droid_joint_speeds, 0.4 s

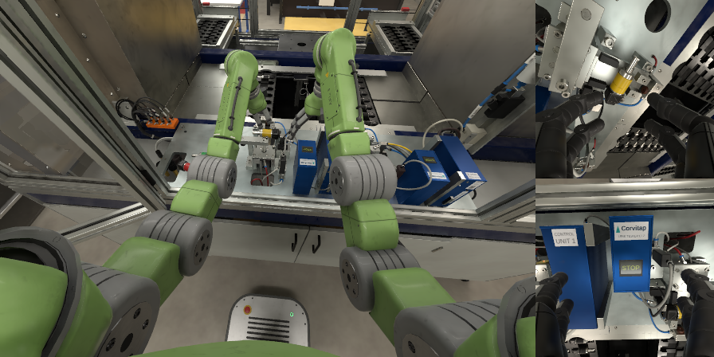R joints -10 39 61 18 107 163 27, 628 -102 246, 0 0 -100, 0 100 0, 126, tips 18 -74 147, 18 74 147, -18 74 147, -18 -74 147. L joints -7 49 20 52 46 -119 -104, 754 91 209, 38 -15 -91, 83 48 28, 50, tips 18 33 147, 18 -33 147, -18 -33 147, -18 33 147. Torso joints 788. Camera 108 7 705, 58 5 -82, 9 -100 0

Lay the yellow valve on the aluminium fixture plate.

[0.00, -0.01, 0.01, 0.00, 0.00, 0.00, 0.00, 0.00, 0.000, 0.000, 0.000, 0.000, 0.000, 0.000, 0.000, 0.000, 0.000, 0.000, 0.000, 0.000, -0.09, 0.39, -0.49, -0.31, -0.32, 0.58, -1.41, 0.60, 0.000, 0.000, 0.000, 0.000, 0.000, 0.000, 0.000, 0.000, 0.000, 0.000, 0.000, 0.000, 0.000]
